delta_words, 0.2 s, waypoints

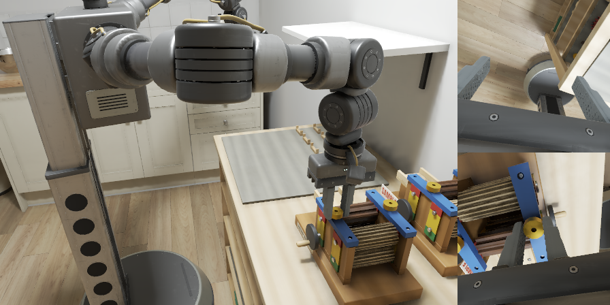R 191 419 542, 0 100 0, -99 0 -17, 24. L 19 354 1442, 0 100 0, 32 0 -95, 110. Base. Camera 575, -2 46 89, 100 5 0

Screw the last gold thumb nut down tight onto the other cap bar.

R down 1 away 1 cw 32 close 24 L down 1 B500500500
